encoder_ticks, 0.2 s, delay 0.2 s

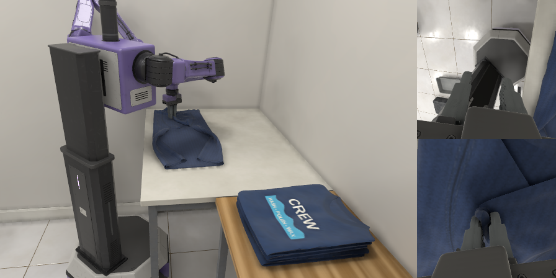R joints 86 13 71 94 -71 -84 30, 430 24 33, 0 0 -100, 97 -24 0, 13. L joints 154 24 39 143 -27 -66 123, 258 151 187, -17 17 -97, 55 -80 -24, 40. Torso joints 768. Base. Camera -703 -1012 638, 74 51 -44, 59 -81 6
3030,2194,2857,3112,1240,1095,2393,13,3802,2318,2493,3673,1741,1298,3448,40,768,0,0,2048

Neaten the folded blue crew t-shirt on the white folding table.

3033,2196,2852,3140,1232,1097,2418,26,3806,2320,2494,3673,1746,1293,3448,40,766,0,0,2048
